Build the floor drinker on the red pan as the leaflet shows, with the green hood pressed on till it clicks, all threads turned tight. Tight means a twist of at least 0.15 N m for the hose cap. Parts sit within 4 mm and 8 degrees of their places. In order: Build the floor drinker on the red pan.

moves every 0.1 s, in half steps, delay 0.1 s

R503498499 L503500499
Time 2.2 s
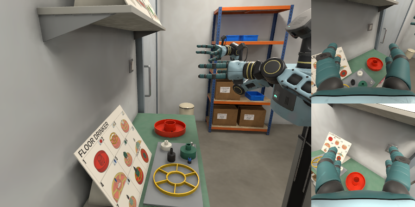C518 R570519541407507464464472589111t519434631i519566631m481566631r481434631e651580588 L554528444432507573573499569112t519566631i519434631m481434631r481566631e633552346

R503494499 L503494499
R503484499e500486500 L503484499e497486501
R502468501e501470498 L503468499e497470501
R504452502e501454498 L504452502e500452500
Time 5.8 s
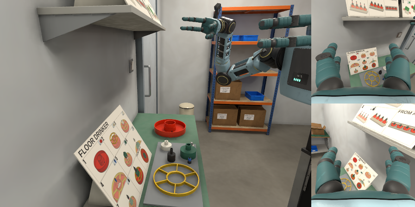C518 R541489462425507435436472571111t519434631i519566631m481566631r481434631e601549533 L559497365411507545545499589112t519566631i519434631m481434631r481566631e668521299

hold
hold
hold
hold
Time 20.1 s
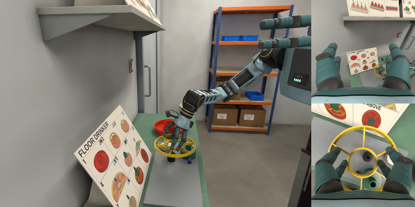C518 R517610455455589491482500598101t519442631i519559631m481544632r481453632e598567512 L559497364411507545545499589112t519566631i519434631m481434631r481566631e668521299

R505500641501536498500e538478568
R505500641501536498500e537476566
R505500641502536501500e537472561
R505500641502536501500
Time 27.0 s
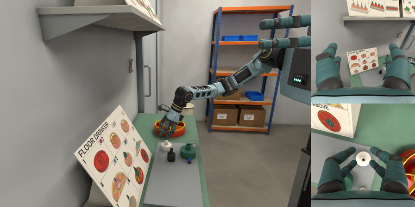C518 R510613479456590495488499599031t519476631i519524631m481524631r481476631e600564520 L559497364411507545545499589112t519566631i519434631m481434631r481566631e668521299

R501536503497500501500e502504496
R501552503
R501554503
R502540501
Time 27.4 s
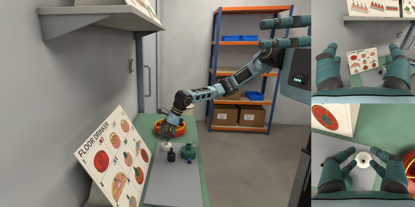C518 R509620479456590494487501599031t519476631i519524631m481524631r481476631e601565519 L559497364411507545545499589112t519566631i519434631m481434631r481566631e668521299

R502522501
hold
R504502502
hold
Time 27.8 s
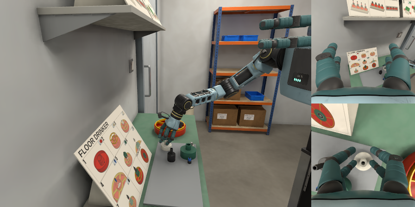C518 R509623479456590494487501599031t519476631i519524631m481524631r481476631e601566518 L559497364411507545545499589112t519566631i519434631m481434631r481566631e668521299

hold
Rm500492500r500507500
Rm500490500r500510500
hold
hold
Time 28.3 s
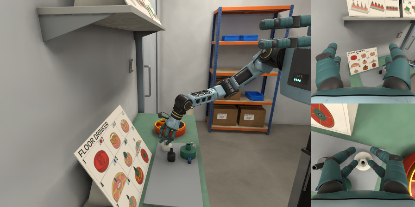C518 R509624479456590494488501599031t519476631i519524631m481517631r481482631e601566518 L559497364411507545545499589112t519566631i519434631m481434631r481566631e668521299

Rm500496500r500505499
Rm500493499r500507498
Rm500491498r500510497
Rm500490497r500512496
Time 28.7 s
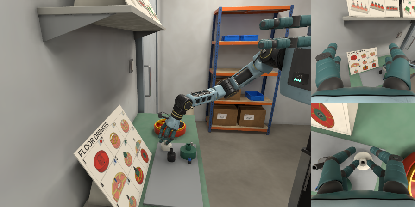C518 R510623479456590494488501599031t519476631i519524631m481516632r481484632e601566518 L559497364411507545545499589112t519566631i519434631m481434631r481566631e668521299

Rm500489496r500513496
Rm500487495r500515495
hold
hold
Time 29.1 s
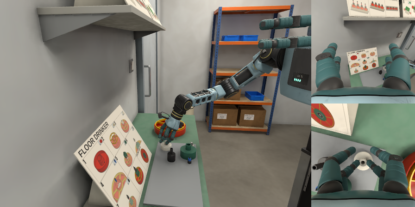C518 R509623479456590494488500599031t519476631i519524631m481515632r481485632e601566518 L559497364411507545545499589112t519566631i519434631m481434631r481566631e668521299

R502480501
R502458501
R502430501
R502414501
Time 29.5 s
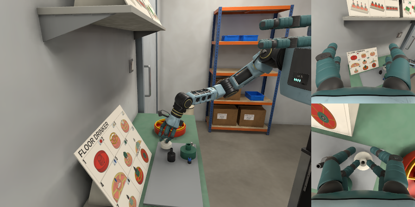C518 R510620479456590494488500599031t519476631i519524631m481515632r481485632e601565519 L559497364411507545545499589112t519566631i519434631m481434631r481566631e668521299

R500414500
R502428501
R502454501
R502476501
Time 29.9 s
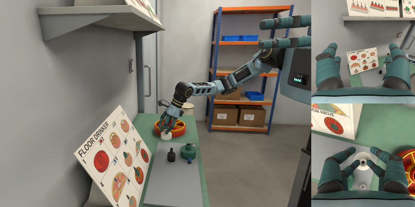C518 R510606479456589494488500599031t519476631i519524631m481515632r481485632e600562522 L559497364411507545545499589112t519566631i519434631m481434631r481566631e668521299

hold
hold
hold
R506500527500502500500
R511500557500504500500e518482534
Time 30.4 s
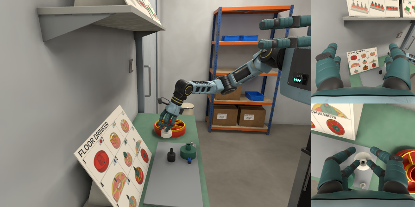C518 R509605479456590494488501599031t519476631i519524631m481515632r481485632e600561522 L559497364411507545545499589112t519566631i519434631m481434631r481566631e668521299

R517500592500508500500e532470553
R521500613500510500500
R524498628500514500500
R525498630500514500500
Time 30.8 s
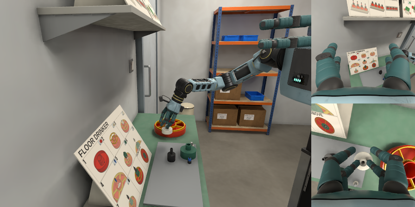C518 R512605494456590496492501600031t519476631i519524631m481515632r481485632e606556532 L559497364411507545545499589112t519566631i519434631m481434631r481566631e668521299

R524498632502514501500
R523500629503514499500
R523502629503514499500
R521504624503512499500e529450534
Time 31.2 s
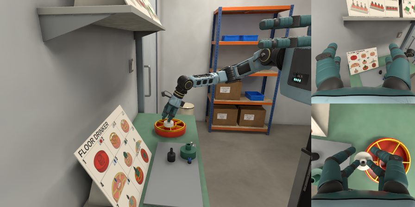C518 R515605517455590500500501600031t519476631i519524631m481515632r481485632e614548541 L559497364411507545545499589112t519566631i519434631m481434631r481566631e668521299

R519504604502510501500
R516504581
R512502549
hold
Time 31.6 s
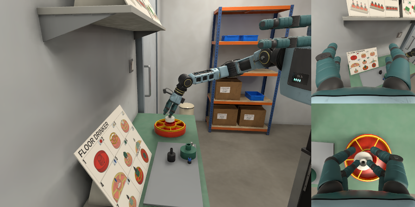C518 R518606534455589502505500600031t519476631i519524631m481515632r481485632e617542544 L559497364411507545545499589112t519566631i519434631m481434631r481566631e667521299

R504498506501502498500
hold
hold
hold
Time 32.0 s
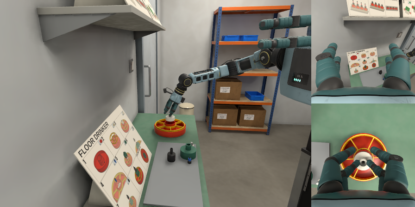C518 R518606535456590503506500600031t519476631i519524631m481515632r481485632e617541544 L559497364411507545545499589112t519566631i519434631m481434631r481566631e667521299

R502514501
R502532501
R502544501
R503546499
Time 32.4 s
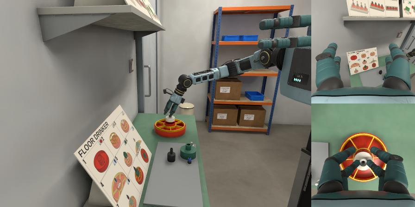C518 R518610536456590503506500600031t519476631i519524631m481515632r481485632e617544543 L560497364411507545545499589112t519566631i519434631m481434631r481566631e667521299

R500544500
R503544499
R503542499
R503538499
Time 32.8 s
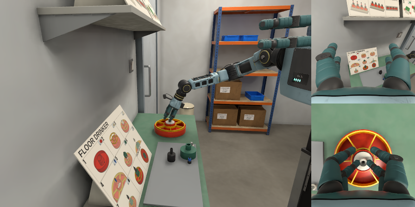C518 R518617536456590503506500600031t519476631i519524631m481515632r481485632e616549541 L559497364411507545545499589112t519566631i519434631m481434631r481566631e667521299

R503524499
hold
hold
R503500499
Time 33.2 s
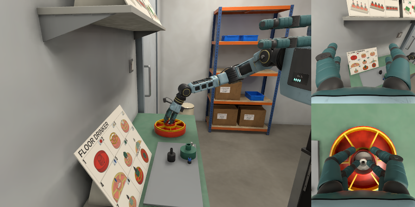C518 R518622536456590503506500600031t519476631i519524631m481515632r481485632e616551540 L559497364411507545545499589112t519566631i519434631m481434631r481566631e667521299

hold
hold
Rt500503500i500497500m500508500r500490500
Rm500511500r500488499
Ri500498500m500512500
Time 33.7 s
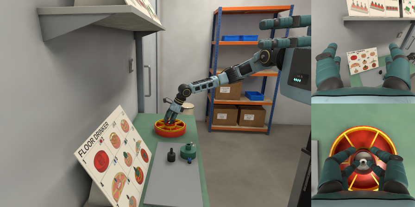C518 R518622536456590503506500600029t519478631i519523631m481518632r481482632e616551539 L559497364411507545545499589112t519566631i519434631m481434631r481566631e667521299

Rr500491500
hold
Rm500506502r500491503
Rr500494503
Rm500504503r500496503
Rm500502503r500497503
hold
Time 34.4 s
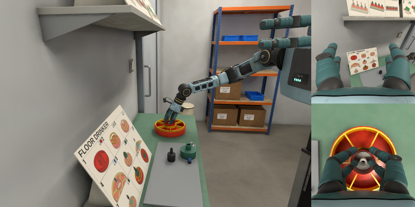C518 R518621535456590503506500600026t519479631i519521631m481521632r481479632e616551540 L560497364411507545545499589112t519566631i519434631m481434631r481566631e667521299

hold
hold
R504476491499496502500m500500499r500500499
R507452479499490502500
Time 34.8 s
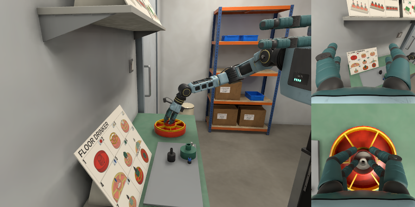C518 R518621535456590503506500600026t519479631i519521631m481521634r481480633e616550540 L559497364411507545545499589112t519566631i519434631m481434631r481566631e667521299

R514438447500478500500t500499500i500501500m500501500r500499500
R522442414500466500500t500499500i500501500m500505499r500496500e505460519
R525456391500458500500t500500499i500499500m500503499r500498499e501470513
R526470383500454500500t500501500i500499500m500500498
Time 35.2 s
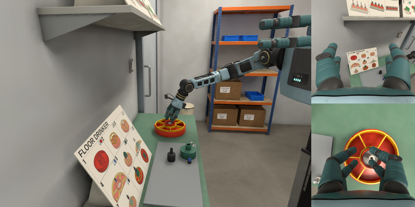C518 R521612523456590496490499599027t519478631i519522631m481523633r481478632e618544543 L560497364411507545545499589112t519566631i519434631m481434631r481566631e667521299

R525480385499452497500r500501499
R523486390499452497500m500498499
R523490395499452497500
R522492396498452499500
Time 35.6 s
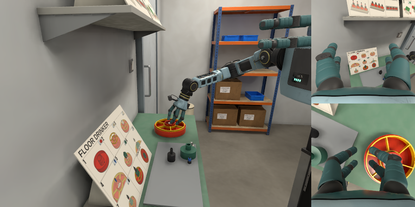C518 R525609505459590485463499593025t519479631i519521631m481522631r481478631e616545543 L559497364411507545545499589112t519566631i519434631m481434631r481566631e667521299

R524494397498452499500r500501500
R523498399498452499500
R522500398498452499500
R522502398500452500500
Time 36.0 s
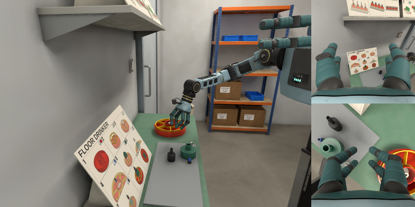C518 R528609487466590474439500579025t519479631i519521631m481522631r481479631e613549539 L560497364411507545545499589112t519566631i519434631m481434631r481566631e667521299

R522502396500454500500
R523504395500454500500
R522506392498454499500
R524508388498452499500
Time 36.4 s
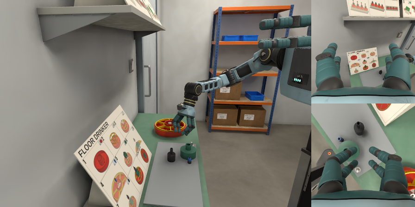C518 R532610469474591467420499560025t519479631i519521631m481522631r481479631e608556533 L559497364411507545545499589112t519566631i519434631m481434631r481566631e667521299

R526512383498454499500
R527514381500456500500
R522512396500464500500
R517510418500474500500
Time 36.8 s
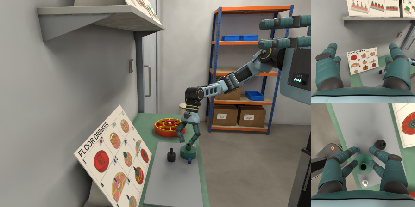C518 R536612450484591461407500538025t519479631i519521631m481521631r481479631e602563523 L559497364411507545545499589112t519566631i519434631m481434631r481566631e667521299

R512506451
hold
hold
hold
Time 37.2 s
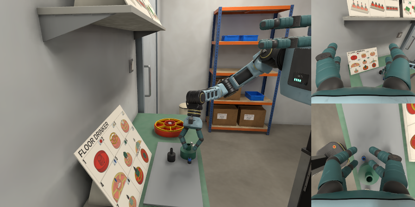C518 R538613444486591460405500532025t519479631i519521631m481521631r481479631e600565519 L560497364411507545545499589112t519566631i519434631m481434631r481566631e668521299

R502500501500498500500
hold
hold
hold
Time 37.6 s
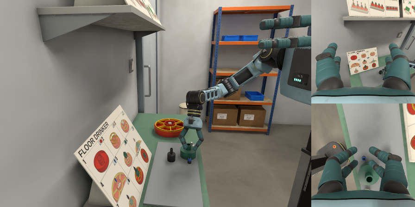C518 R538613443487591460405500532025t519479631i519521631m481521631r481479631e600565519 L559497364411507545545499589112t519566631i519434631m481434631r481566631e668521299

R501520503499494502500
R500544504497486501500
R501562503498484499500
R501566503500486500500
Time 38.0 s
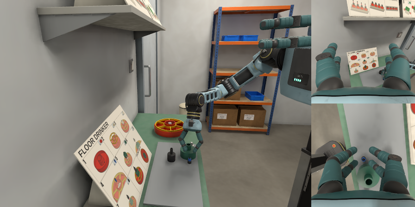C518 R537619444489590459403500526025t519479631i519521631m481521631r481479631e601566517 L560497364411507545545499589112t519566631i519434631m481434631r481566631e668521299

R501560503
R502548501
R502530501
hold
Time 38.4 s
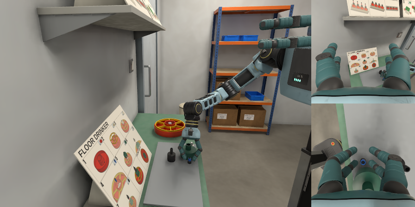C518 R537628444491591459403500522025t519479631i519521631m481521631r481479631e601568515 L559497364411507545545499589112t519566631i519434631m481434631r481566631e668521299

hold
hold
hold
Rm500489500r500510500
hold
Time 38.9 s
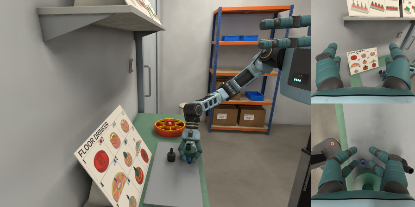C518 R537628444490591459403500523025t519479631i519521631m481519631r481481632e601568515 L559497364411507545545499589112t519566631i519434631m481434631r481566631e668521299

hold
hold
Rm500495499r500506498
Rm500493498r500508497
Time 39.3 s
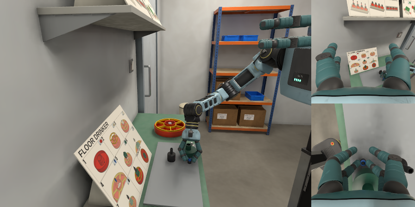C518 R537628444490591459403500523025t519479631i519521631m481513632r481486632e601568515 L560497364411507545545499589112t519566631i519434631m481434631r481566631e668521299

Rm500491497r500510496
Rm500489496r500512495
Rm500488495r500513495
Rm500486494r500514494
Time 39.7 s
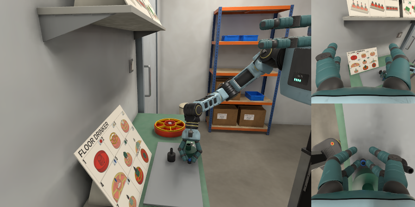C518 R537628444490591459403500523025t519479631i519521631m481513632r481488631e601568515 L559497364411507545545499589112t519566631i519434631m481434631r481566631e668521299

hold
hold
R502490501
R502478501
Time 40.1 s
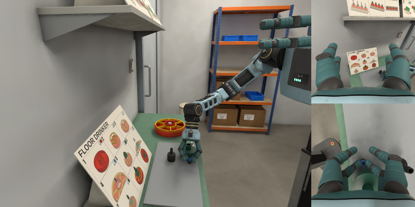C518 R537628444490591459403500523025t519479631i519521631m481513632r481488631e601568515 L559497364411507545545499589112t519566631i519434631m481434631r481566631e668521299

R501458503
R504440502
R502420501
R502408501
